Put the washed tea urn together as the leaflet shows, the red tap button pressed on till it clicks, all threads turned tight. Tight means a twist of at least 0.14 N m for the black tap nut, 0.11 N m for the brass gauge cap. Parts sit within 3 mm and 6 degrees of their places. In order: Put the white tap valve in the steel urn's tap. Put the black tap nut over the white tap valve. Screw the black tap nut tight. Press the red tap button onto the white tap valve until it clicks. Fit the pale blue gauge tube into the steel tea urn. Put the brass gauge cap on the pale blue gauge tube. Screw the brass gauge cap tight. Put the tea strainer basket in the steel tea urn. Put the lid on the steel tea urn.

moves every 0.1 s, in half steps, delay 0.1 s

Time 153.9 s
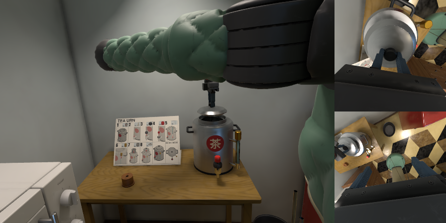C514 R639475458500600500596500473110e740436383 L557560493500600500504500400033e450487427

L502524498
L502520498
L502516498
L502510498
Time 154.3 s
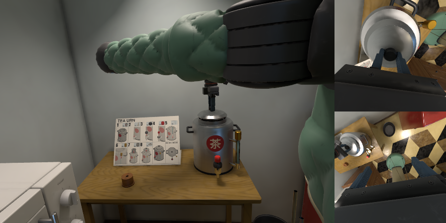C514 R639475458500600500596500473110e740436383 L557566493500600500504500400033e451489427

L501508496
L501504496
hold
hold
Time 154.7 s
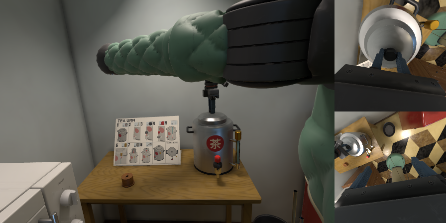C514 R639475458500600500596500473110e740436382 L557568493500600500504500400033e451490427

hold
L502498498500500500525
hold
hold
hold
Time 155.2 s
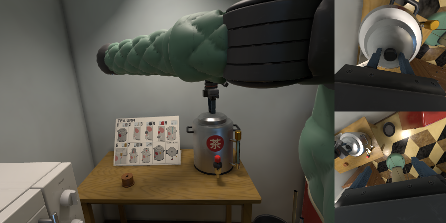C514 R639475458500600500596500473110e740436383 L557569493500600500504500400057e451491427

hold
hold
L501484496500500500512
L501466496
L501440494e505480503
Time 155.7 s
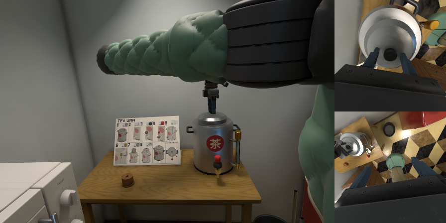C514 R639475458500600500596500473110e740436383 L557568493500600500504500400061e451490427

L504422487e507470503
L507414465
L511422444
L514440433
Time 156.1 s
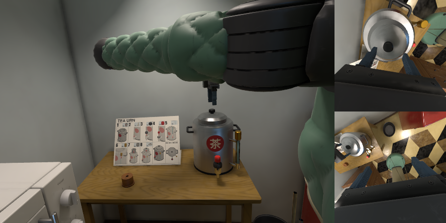C514 R639475458500600500596500473110e740436382 L558554490500600500504500400070e449485425

L514462435
L510482450
L507492469
L503496483
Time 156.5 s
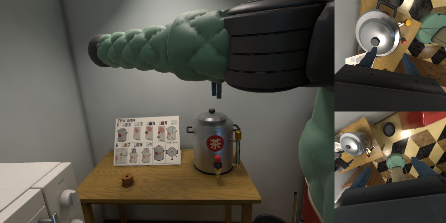C514 R639475458500600500596500473110e740436383 L560545478500600500504500400070e446483422

hold
L501496496
hold
hold
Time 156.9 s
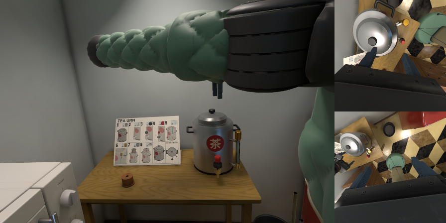C514 R639475458500600499596500473110e740436383 L560545476500600500504500400070e446483422

hold
hold
hold
hold
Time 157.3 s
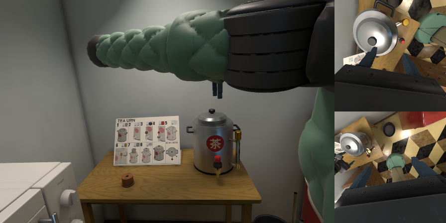C514 R639475458500600500596500473110e740436382 L560545476500600500504500400070e446483422

hold
hold
hold
hold
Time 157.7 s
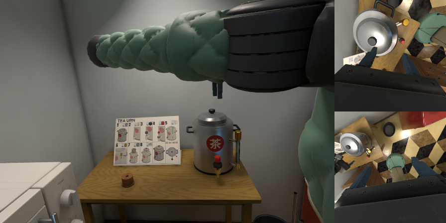C514 R639475458500600500596500473110e740436383 L560545476500600500504500400070e446483422

done
